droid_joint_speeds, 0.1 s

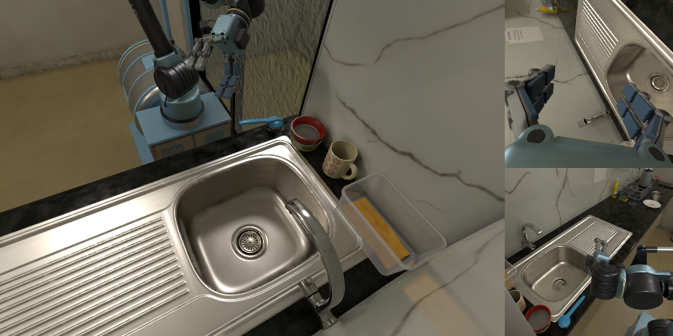R joints -29 -25 98 -63 80 15, 689 -15 1084, 56 -69 -46, -2 55 -84, 107. Camera 1203 -203 1474, -50 33 -80, 47 88 7

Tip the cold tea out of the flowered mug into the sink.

[0.07, 0.04, -0.10, 0.53, -0.47, 0.95, 0.14]
